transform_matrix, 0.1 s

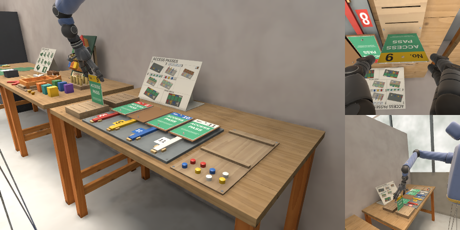R 685 199 189, 40 4 -92, 1 100 4, 141, tips 0 -82 176, 15 81 178, -15 81 178. Base. Camera 112 -1090 444, 63 70 -35, 74 -67 -1
matrix: -0.917 0.009 0.398 0.685 0.026 0.999 0.037 0.199 -0.398 0.044 -0.917 0.189; gripper: 0.141; thumb: 0.000 -0.082 0.176; index: 0.015 0.081 0.178; middle: -0.015 0.081 0.178
base: 0.000 0.000 0.000

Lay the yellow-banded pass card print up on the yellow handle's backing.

matrix: -0.916 0.009 0.401 0.687 0.027 0.999 0.040 0.200 -0.400 0.047 -0.915 0.185; index: 0.015 0.082 0.178
